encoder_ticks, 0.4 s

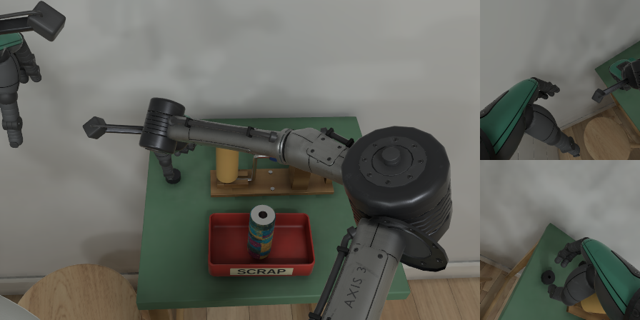R joints 118 41 -119 98 62 -57 78, 619 -163 52, 0 0 -100, 99 -14 0, 40, tips 15 19 124, 24 74 125, 7 75 125, -10 40 66, -21 39 59. L joints 118 25 -76 99 73 -97 71, 522 7 295, 0 0 -100, -100 0 0, 96, tips 15 12 123, 21 -106 124, 4 -106 125, -13 -107 122, -28 -104 102. Torso joints 185. Base. Camera 47 -195 708, 65 -11 -75, -13 -99 3
3390,2509,693,3162,2752,1398,2936,40,15,19,124,24,74,125,7,75,125,-10,40,66,-21,39,59,3394,2338,1178,3179,2875,941,2853,96,15,12,123,21,-106,124,4,-106,125,-13,-107,122,-28,-104,102,185,0,0,2048

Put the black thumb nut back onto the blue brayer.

3395,2507,681,3162,2750,1407,2943,40,15,19,124,24,74,125,7,75,125,-10,40,66,-21,40,59,3394,2338,1178,3179,2876,942,2853,96,15,12,123,21,-106,124,4,-106,125,-13,-107,122,-28,-104,102,185,0,0,2048
